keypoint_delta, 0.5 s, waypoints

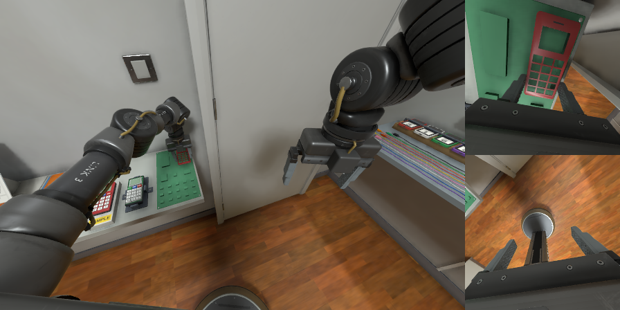R 180 274 208, 0 100 0, 100 0 -7, 110. L -257 566 578, 0 100 0, 94 0 35, 64. Camera 595, 0 69 72, 100 0 0

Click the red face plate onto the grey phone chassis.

R500500500 L469485453492499497511499504
